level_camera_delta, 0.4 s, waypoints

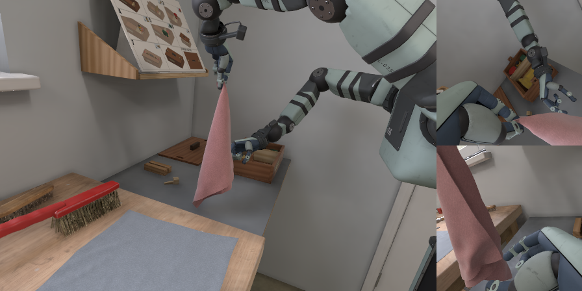R 92 298 746, -20 43 -88, -97 1 23, 19, tips 13 17 105, 13 62 105, 6 36 62, -8 34 56. L 16 64 689, 0 100 1, -39 1 -92, 0, tips 11 -35 105, 14 -43 105, 5 -38 53, -8 -36 47. Base. Camera 1259, 3 32 95, 99 -10 0

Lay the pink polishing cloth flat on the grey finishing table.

R481499494500527500499t500500500i500500500m500501499r500500500 L500500500t503484494i503515494m500500500r500501500 B500500500
